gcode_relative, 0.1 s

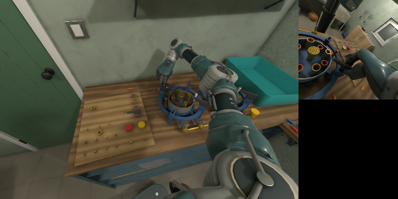R 539 -357 141, -4 20 -98, -48 85 19, 3, tips 15 37 124, 24 55 125, 7 56 125, -10 43 56, -22 42 51. Base. Head -28 48. Camera 124 -42 583, 59 -31 -75, -47 -88 0

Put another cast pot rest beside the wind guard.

G91 G1 X0.3 Y-0.5 Z-1.3 A0.0 B0.0 C0.0 S0.0
